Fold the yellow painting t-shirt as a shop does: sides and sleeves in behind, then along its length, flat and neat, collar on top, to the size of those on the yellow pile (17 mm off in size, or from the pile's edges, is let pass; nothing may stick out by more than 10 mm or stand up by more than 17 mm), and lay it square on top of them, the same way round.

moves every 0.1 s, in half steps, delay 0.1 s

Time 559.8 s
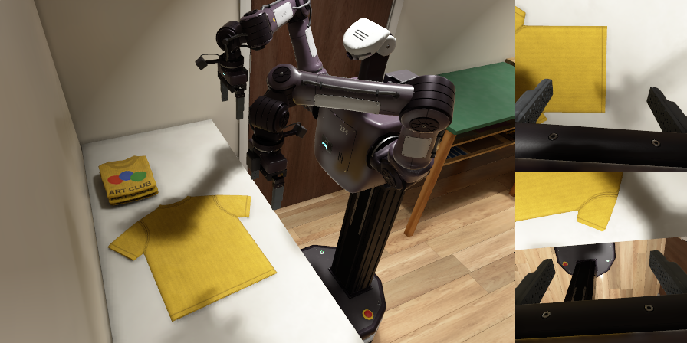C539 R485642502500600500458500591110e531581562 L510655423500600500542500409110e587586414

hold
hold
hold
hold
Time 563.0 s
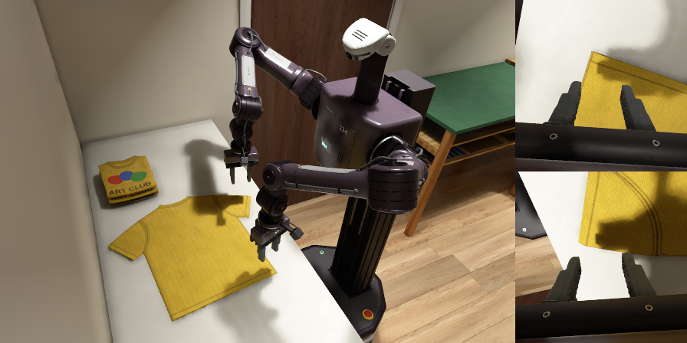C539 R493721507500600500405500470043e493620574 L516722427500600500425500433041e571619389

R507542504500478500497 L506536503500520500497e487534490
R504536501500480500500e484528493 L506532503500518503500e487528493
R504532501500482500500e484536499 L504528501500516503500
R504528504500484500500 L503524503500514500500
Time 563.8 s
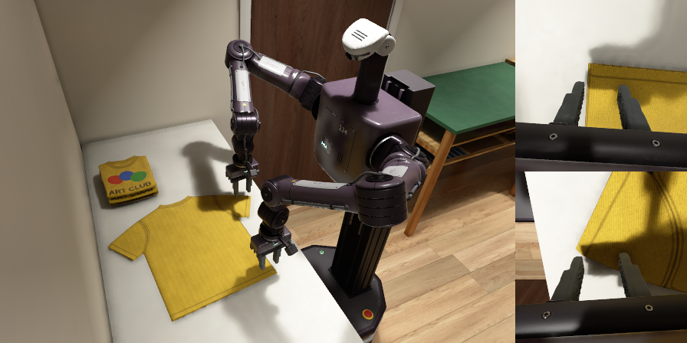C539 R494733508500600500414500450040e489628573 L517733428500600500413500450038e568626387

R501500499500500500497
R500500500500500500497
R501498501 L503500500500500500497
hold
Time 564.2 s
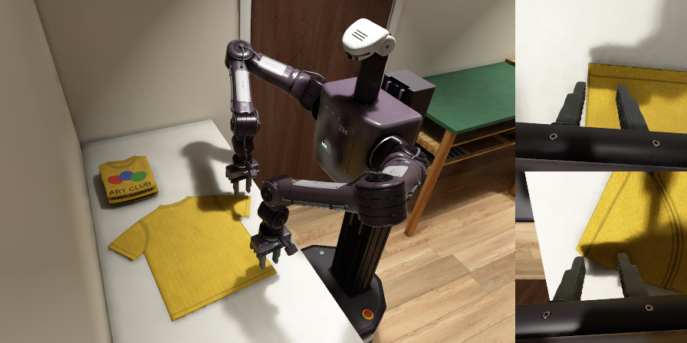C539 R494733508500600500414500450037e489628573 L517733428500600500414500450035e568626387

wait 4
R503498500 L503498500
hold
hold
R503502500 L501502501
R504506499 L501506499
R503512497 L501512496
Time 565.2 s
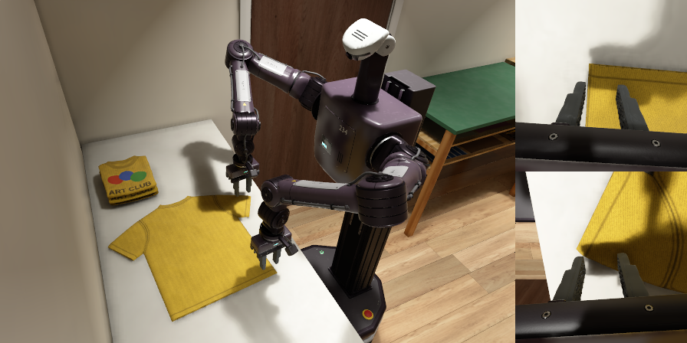C539 R494733507500600500414500450037e489629572 L517733427500600500414500450035e568626387

R501518496 L501516496
R504520496 L501518496
R504518496 L500518494e493522496
R503512497 L501514496e497520494
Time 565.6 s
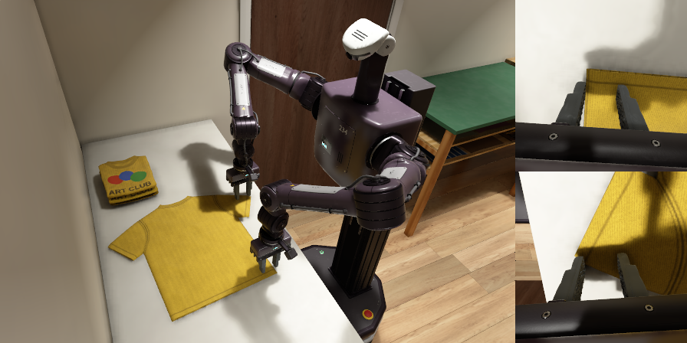C539 R495737507500600500414500450037e487631570 L517737426500600500414500450035e567630386

R504508499e494516494 L503508497e499518496
R503504500e496514499 Le499512499
L501500499
hold
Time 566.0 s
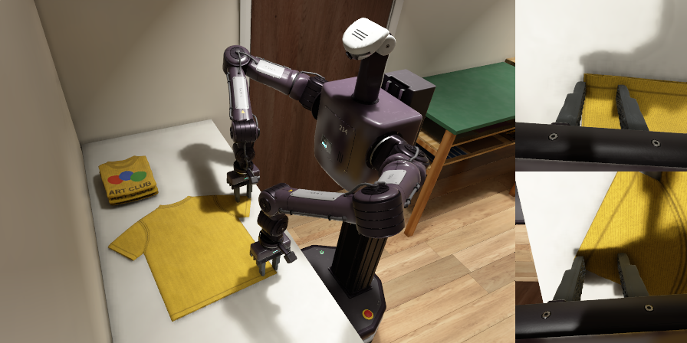C539 R495739506500600500414500450037e487632570 L517739426500600500414500450035e567632386

hold
hold
R500502500501500501496 L500500500500500500496
R499502499501500501490 L499500499500500500490
R497502497500500500500 L497500497500500500490
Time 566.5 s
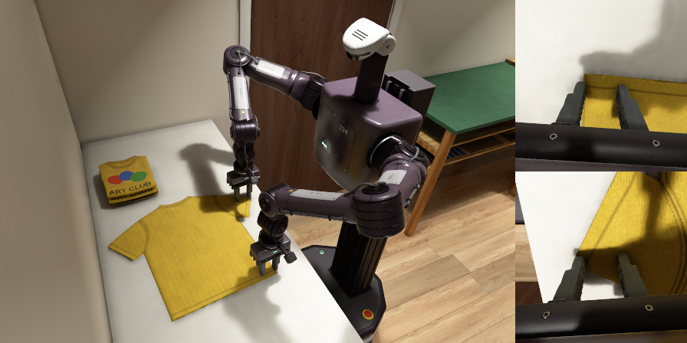C539 R495739506500600500414500450037e486632569 L517739426500600500414500450035e567632386

R494502497500500500490 L497500497500500500490
R494502497 L496500499
R499502499500500500490 L497500500500500500492
R497502497500500500490 L497500497
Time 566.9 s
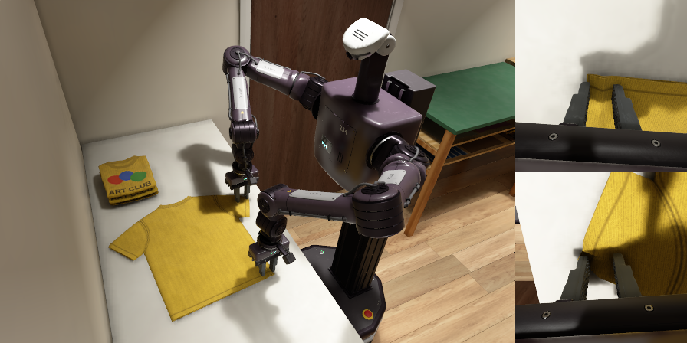C539 R493739505500600500414500450017e486632569 L515739425500600500414500450017e567632386

R496502499500500500496 L497500497500500500496
R496502499 L497500497
R496502499500500500496 L499500499500500500496
R497502497 L496500499
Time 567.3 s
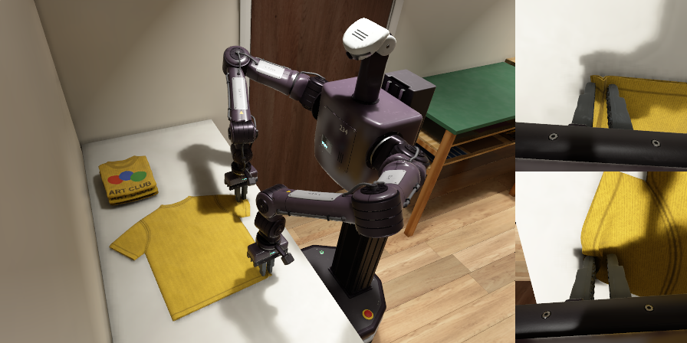C539 R492739505500600500414500450009e486632568 L515738424500600500414500450008e566632386

R497502497500500500497 L496500499500500500497
R496502499 L497500497
R497502500500500500503 L499500499500500500503
R499502499
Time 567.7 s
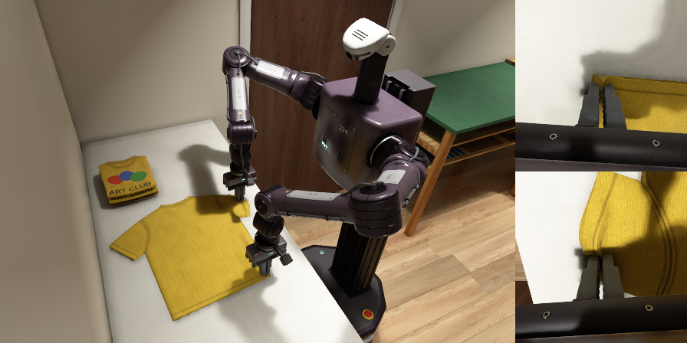C539 R491739504500600500414500450004e486632568 L514739424500600500414500450004e566632386

hold
hold
R500502500500500500495 L500500500500500500495
hold
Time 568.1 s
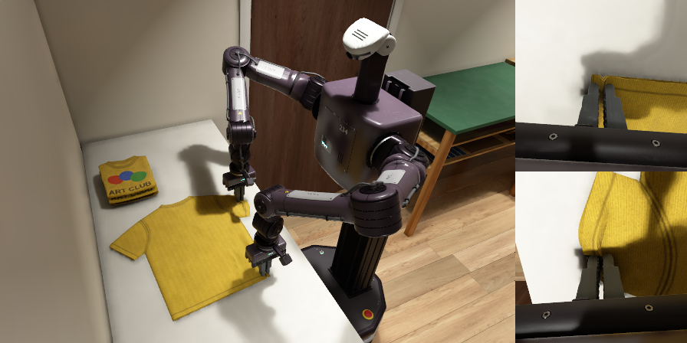C539 R491739504500600500414500450004e486632568 L514738424500600500414500450005e566632386

hold
hold
hold
hold
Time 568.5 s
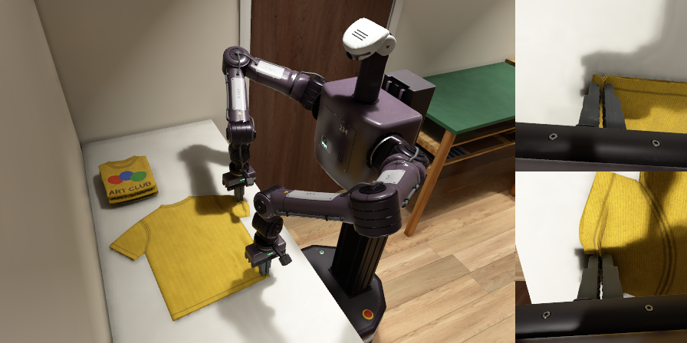C539 R491739504500600500414501450002e486632568 L513738424500600500414500450003e566632386

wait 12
R503498503 L504496501
R503494503 L504492501
R506490503 L506490503
R508486503 L507488504
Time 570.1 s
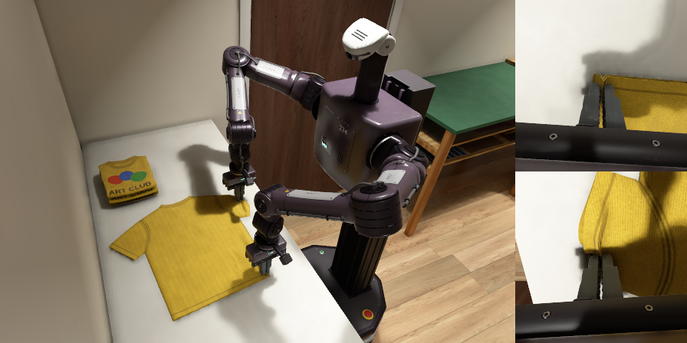C539 R492738504500600500414501450002e486632568 L514737424500600500414500450003e567631386

R510488504 L509490506
R510492507 L510494504
R511494508 L511496506
R514494508 L514496508
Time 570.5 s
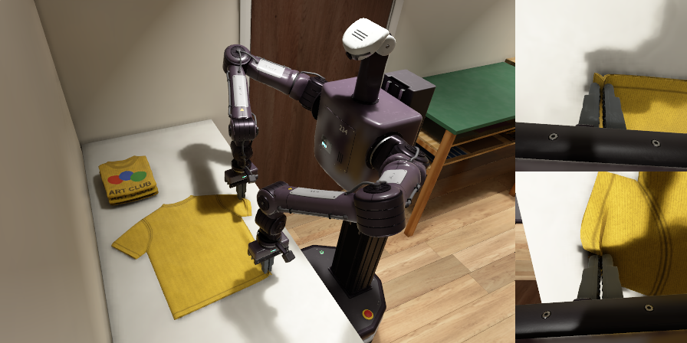C539 R494736506500600500414501450002e487631570 L516736425500600500414500450003e568631385

R517494508 L516496510
R517494508 L518498510
R518496510 L518498510
R518496510 L518498510
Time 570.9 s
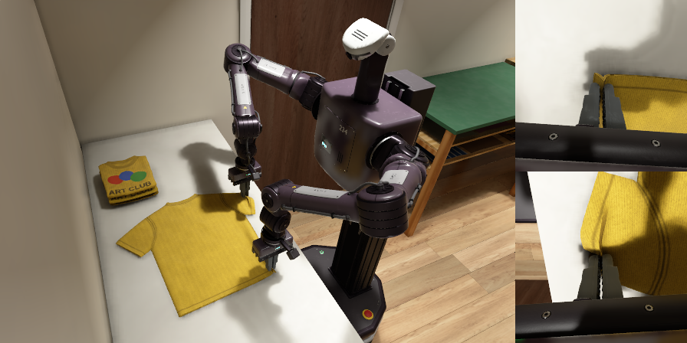C539 R497735508500600500414500450002e488631572 L520736428500600500414500450003e569631385

R520496511 L518498510
R520498511 L520498511
R518498510 L518500510
R516498510 L517500508
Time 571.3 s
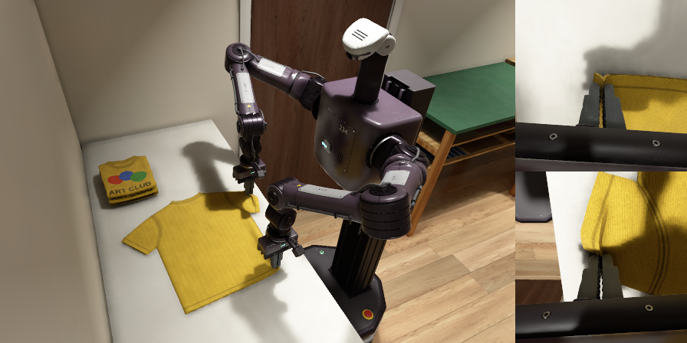C539 R501734510500600500414500450002e488631574 L523735429500600500414500450003e570631384

R514498508 L516500507
R513500507 L513498507
R510500504 L509498506
hold
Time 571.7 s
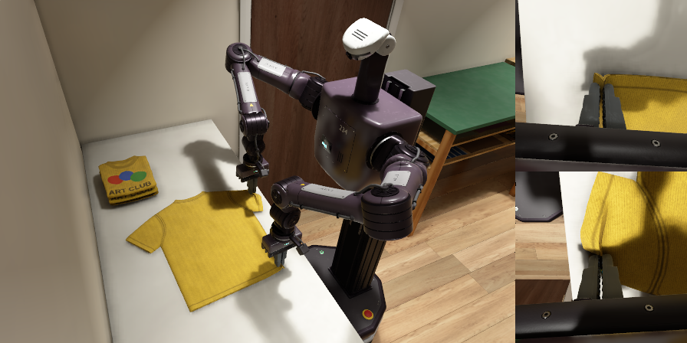C539 R503734511500600500414500450002e488632575 L525735431500600500414500450003e571631384

hold
hold
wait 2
R500490500e503490497 L503496500500500497500
R500480500501500499500 L501494499501500496500e494492506
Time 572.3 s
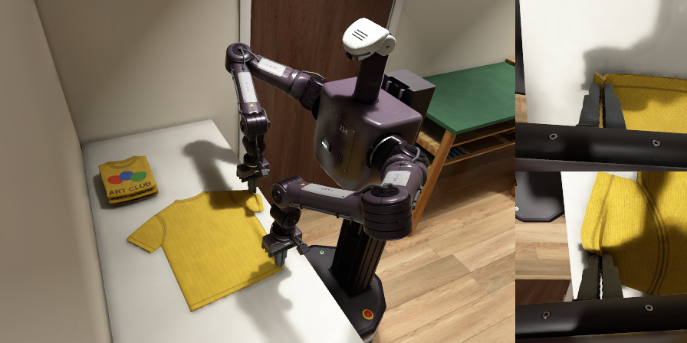C539 R503734511500600500414501450002e489631575 L526735431501600500414501450003e571631384

R499474499 L500492500501500496500
R499474499500500497500 L500492500503500494500
R496472499501500496500 L500490500504500493500
R493470496503500497500 L499490499506500494500
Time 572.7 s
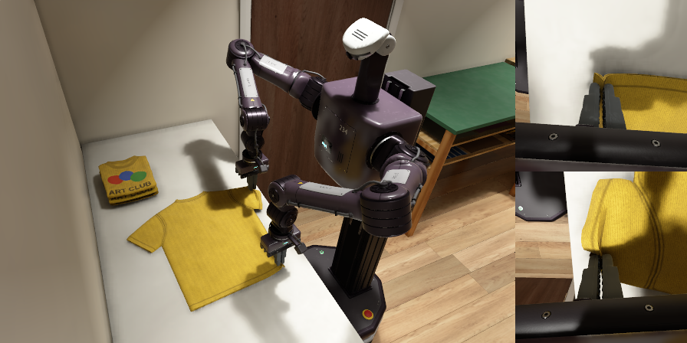C539 R502728511503600501414503450002e490628576 L525734431505600503414506450003e570630385

R489470492503500497500 L497490497503500494500
R486470492503500497500 L497490497504500493500
R482468490503502494500 L496488499504502493500
R479468487 L494488497504500493500
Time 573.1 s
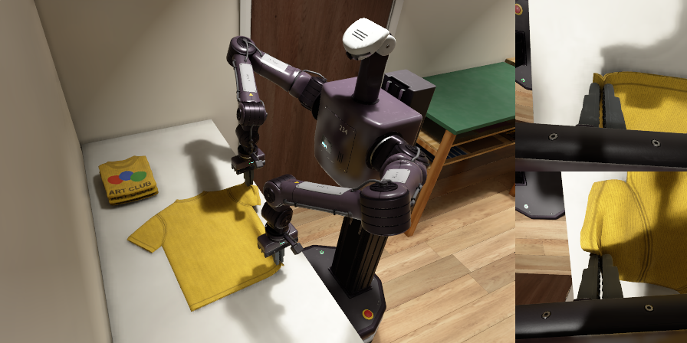C539 R499721508506600503414507450002e491625575 L524732430510599506414512451003e569629385

R474470486503500497500 L493490496504500490500
R470472482504500496500 L493492496504500490500
R465472479503500494500e498482470 L491492494506500491500
R462476479503500494500 L490492493507500490500
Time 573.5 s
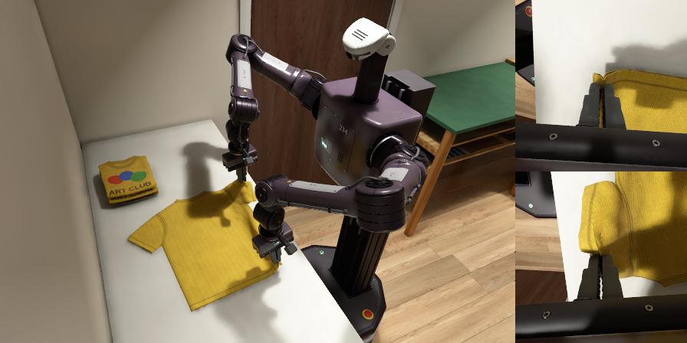C539 R492715505510599506414511450002e491622570 L522730429517598510415520451003e567629387

R460480478503500494500e497482460 L489492492506500489500
R457486475e501474450 L487494493504500490500
R453490473503500497500e500478449 L487496493506500491500
R452492475504500496500e494492446 L487498493506502491500
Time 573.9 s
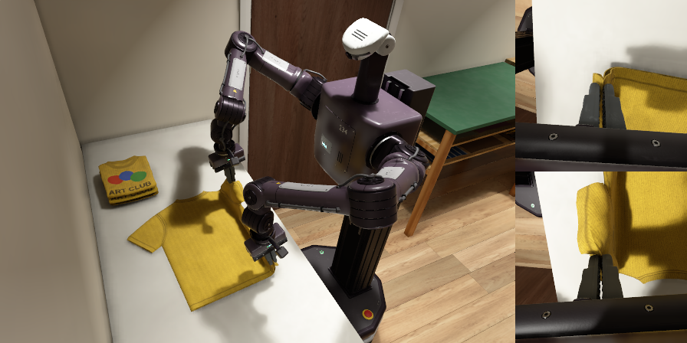C539 R480712498514599508414516451002e491617561 L518728427525596514417529452003e563629389

R453500473503500494500e491502443 L487498493506502489500
R453506473503500494500 L487500493506500489500
R452510475501500496500 L486502492506500491500
R455514475503502497500 L489502492506500491500
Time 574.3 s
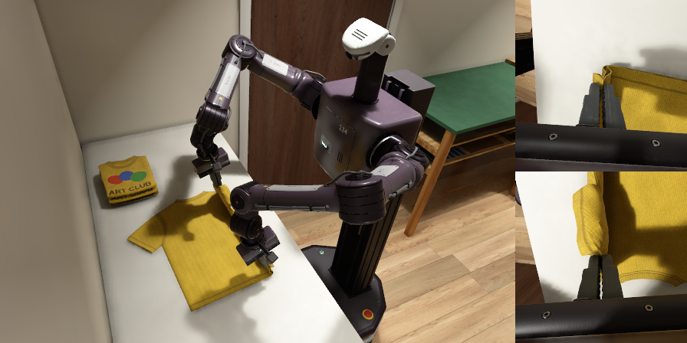C539 R470713493518598510415521451002e489618549 L515729425532593518419536454003e558630393

R459518476504502496500 L490504493506500489500
R462522479503500494500 L490506493504500490500
R466526480501500496500 L490506496506500491500
R469526483503500497500 L493506496506500491500
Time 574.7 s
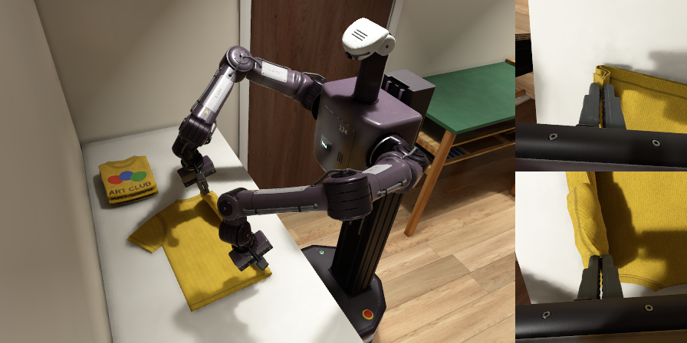C539 R461718487522597513416526452002e488623537 L512730423539590522422544456003e552632397

R474528486503500497500 L494508497504500490500
R479530487501500496500 L494508497503500492500
R482532490501500496500 L496508499504500493500
R486530492503500497500 L499508499504500493500e473508533
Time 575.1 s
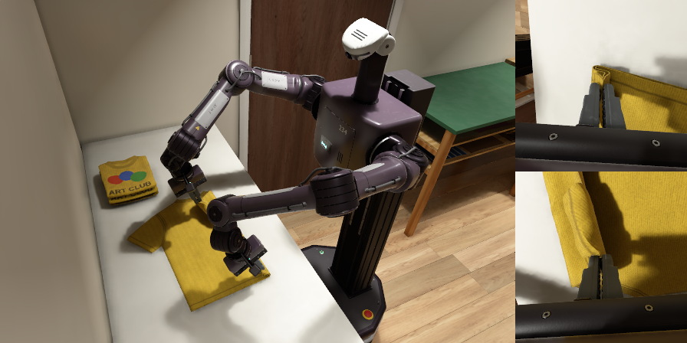C539 R456725484526596514417529453002e488630526 L510732422544586525425551458003e547635402

R491528494503500497500 L500508500504500493500e472506537
R494528497503500497500 L500506500504500493500e475508534
R496528499 L500506500503500494500
R497526500500500497500 L501506501503500494500
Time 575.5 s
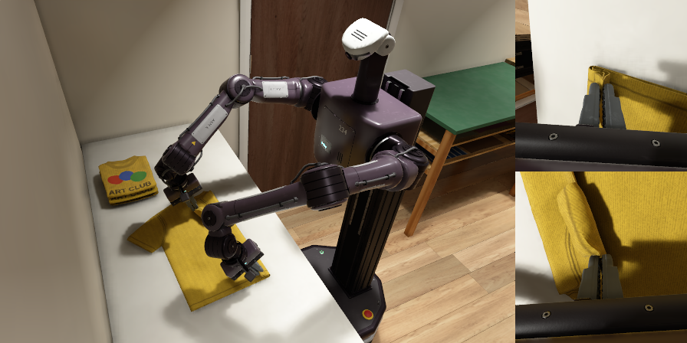C539 R453732483528595516418532453002e490637518 L510734422549583527428556459003e543635408

R500522500501500496500 L504506501503500494500
R503518500 L504504501
R504508501 L501502501501500499500
R506502506 L504500501
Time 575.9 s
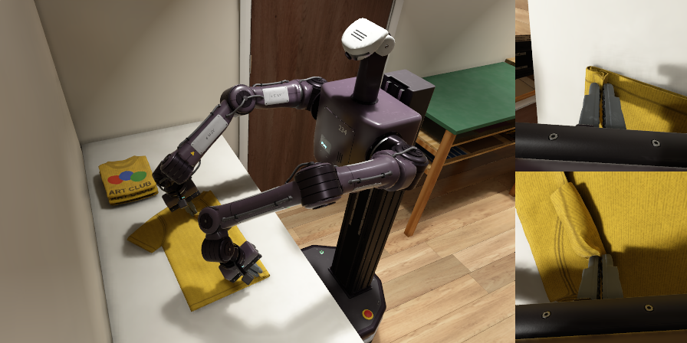C539 R453736482529594517418534453002e491641515 L509735422551581529429559460003e541637411

hold
hold
hold
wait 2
R506500506 L506500503
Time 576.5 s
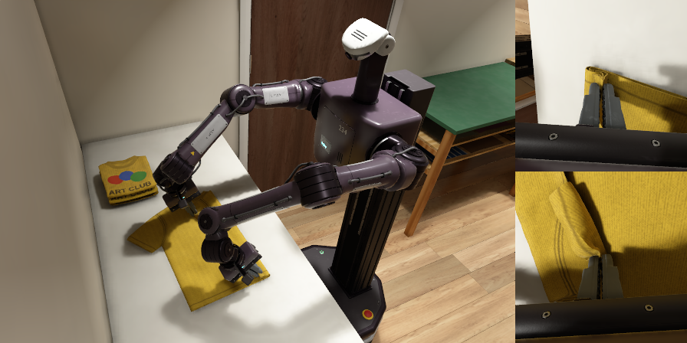C539 R453736482529594517418534453002e491641515 L509735422551581529429559460003e541637411

hold
hold
hold
R509500506 L507498501
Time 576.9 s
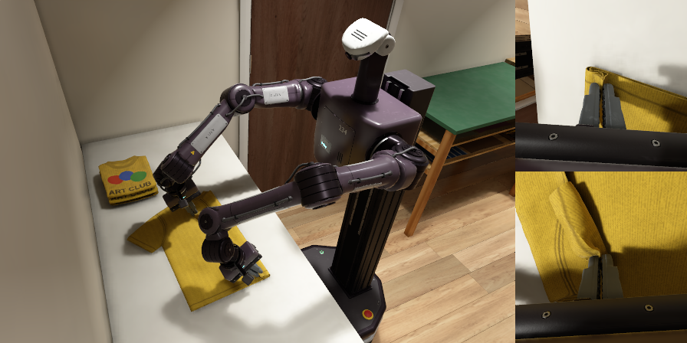C539 R453736483529594517418534453002e490641516 L510735422551581529429558460003e541637410

R511500508 L510498504
R513498510 L510498504
R514498508500502500510 L510498504500500500510
R511496506501502499507 L506496503500500500506
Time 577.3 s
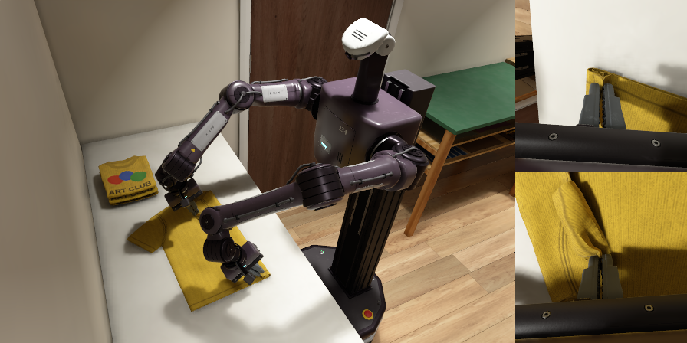C539 R455736484529594517418534454002e489640519 L511735422551581529429558460003e542637409

R506494503501500499516 L504494501501500499515
R503494503 L504492501
R503494503500500500516 L503490503500500500523
R504492504 L503490503
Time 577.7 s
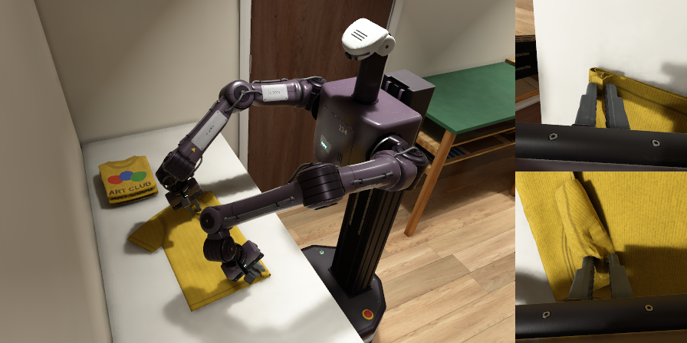C539 R455735484530594517418535454028e489639518 L511734423551581529429559460023e542636409

R506492503499500501509 L504492501500500500513
R504494501 L504492501
R503494503 L504490501
R503490503 L501488501e493486518
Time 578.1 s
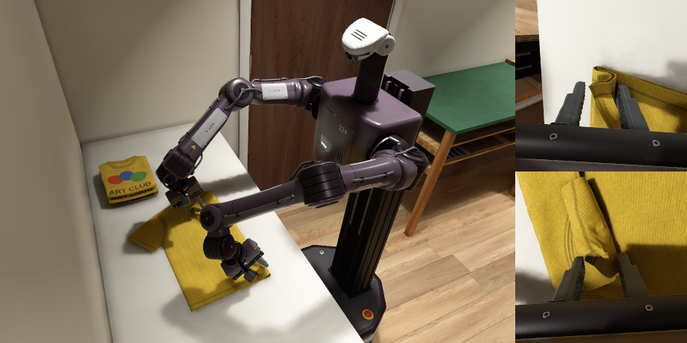C539 R455733484529594517418534454037e489638519 L511732423551581529429559461036e542635409

R503486503 L499486499
R503482503 L497482497
R504480501 L494480497
R503478500 L493478496e487504521
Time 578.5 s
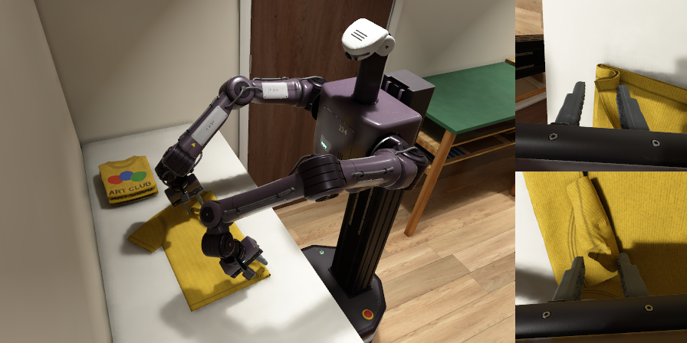C539 R455730484529594517418534454037e490636519 L509728422551581529430559460036e541631412

R501480501 L494480497e486510520
R501482501 L497484497e486512520
R503484503 L499486499e486512520
L501492501
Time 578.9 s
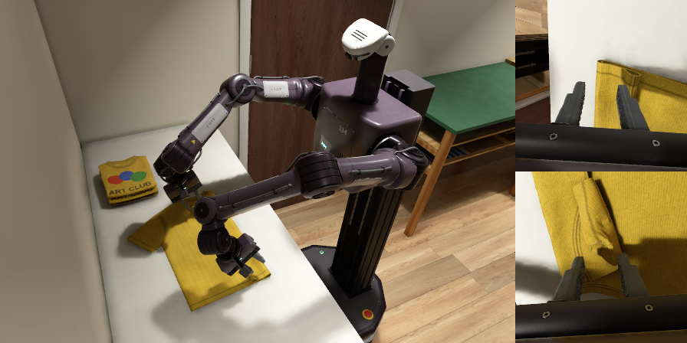C539 R454726484529594517418534454037e490634519 L507724421551581529429559461036e540632414

hold
R506500503
hold
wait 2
R510502507497500503504 L503500500497500503500
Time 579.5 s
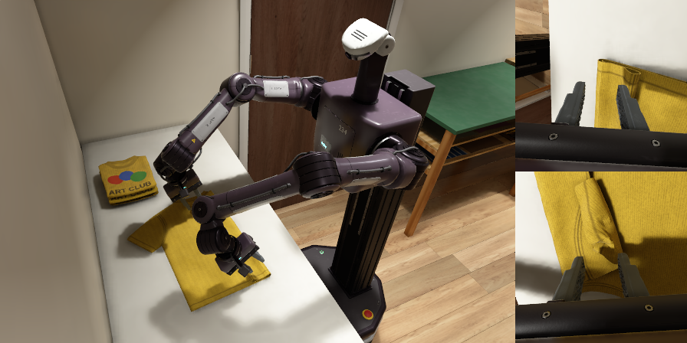C539 R454726484529594517418534454037e490634519 L507725421551581529430559461036e540632414

R516502507496500507511 L500500497496500507500
R521500507494500511500 L497500497494500509500
R523498503493500516520 L494502497494500511500e511490486
R520500503490500518500 L493504496492500514500
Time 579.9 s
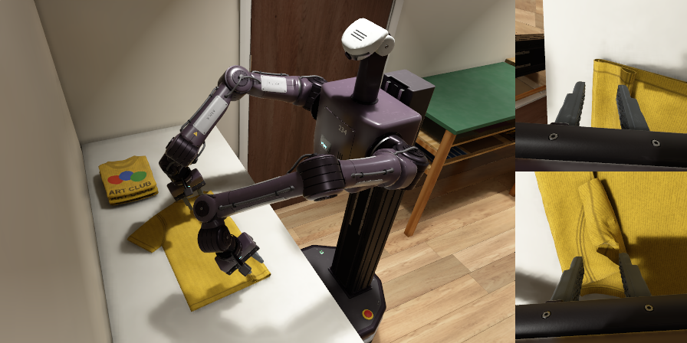C539 R458726485523596514416527453054e487630531 L506725420547584526427554459036e543630410

R518502501489500520509 L490502493490500516500
R516502501487500521500 L486502492492500517500
R513502501487500521509 L486504492492500517500
R510504499487500521500 L486504492490500518500
